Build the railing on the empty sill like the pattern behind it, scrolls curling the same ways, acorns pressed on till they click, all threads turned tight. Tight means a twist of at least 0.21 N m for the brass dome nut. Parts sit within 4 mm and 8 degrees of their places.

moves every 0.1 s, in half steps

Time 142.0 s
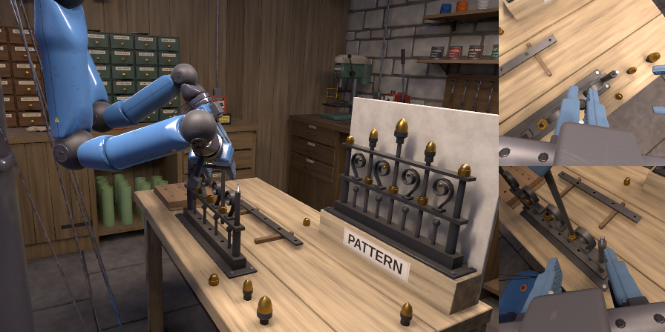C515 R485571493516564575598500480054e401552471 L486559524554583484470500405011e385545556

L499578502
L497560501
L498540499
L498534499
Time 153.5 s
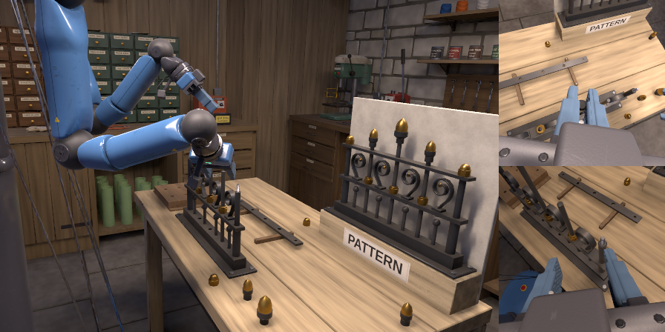C515 R485571493516564575598500480054e401552471 L476535548570571497496500400011e377548561

hold
hold
L497498501
hold
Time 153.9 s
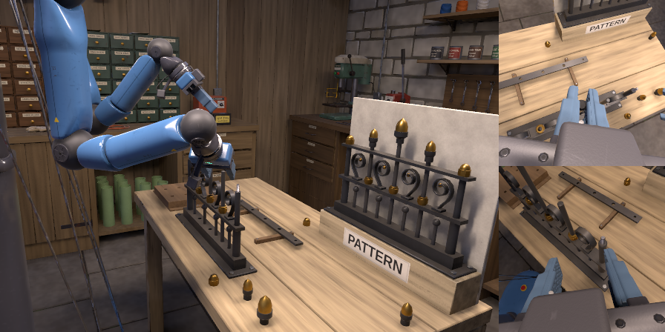C515 R485571493516564575598500480054e401552471 L476535547570571497496500400011e377548561

hold
hold
hold
L497500501
L496504503
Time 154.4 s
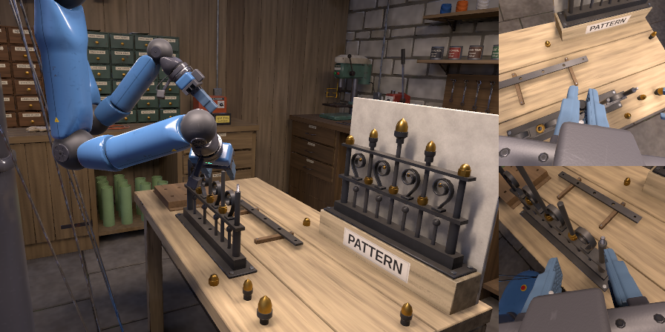C515 R485571493516564575598500480054e401552471 L475536548570571497496500400011e377548561

L497508501
L498510499
L498510499
L500508500
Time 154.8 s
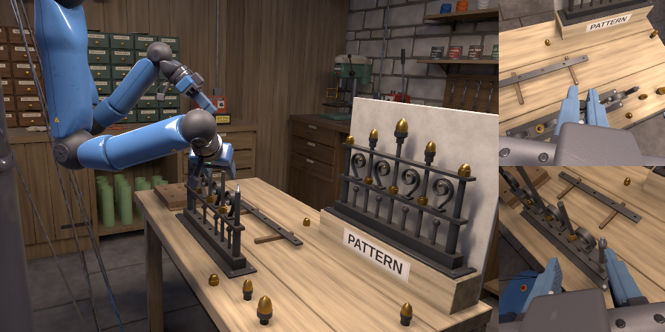C515 R485571493516564575598500480054e401552471 L475538548570571497496500400011e375549561

L500508500
L497510501
L497510501
L500510500
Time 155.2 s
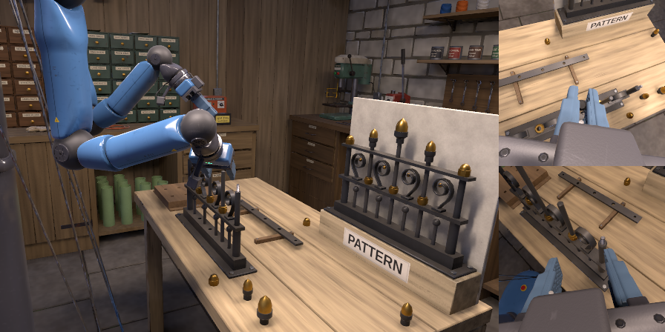C515 R485571493516564575598500480054e401552471 L475541548570571497496500400011e373549562

L500508500
L498508499
L498510499
L498510499
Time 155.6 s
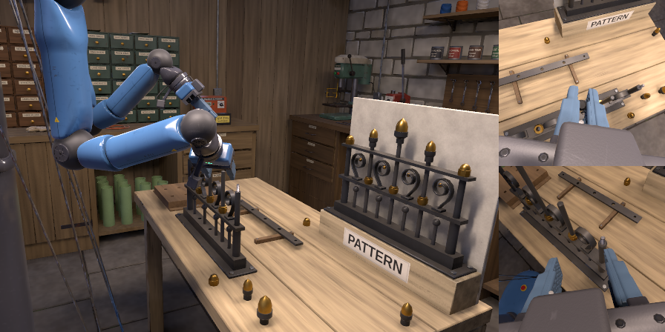C515 R485571493516564575598500480054e401552471 L475543548570571497496500400011e372550562

L497508501
L497504501
L500500500
hold
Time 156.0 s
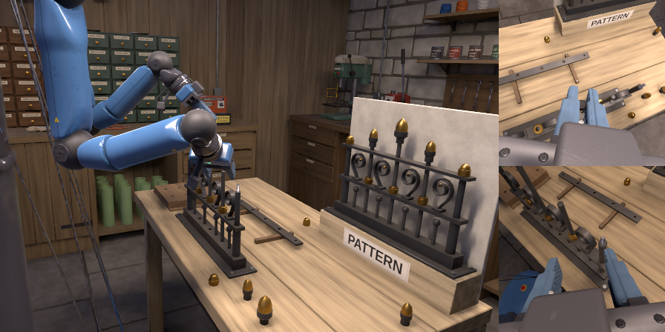C515 R485571493516564575598500480054e401552471 L475544548570571497496500400011e371550562

hold
hold
L498502499
L498530499
L500562500
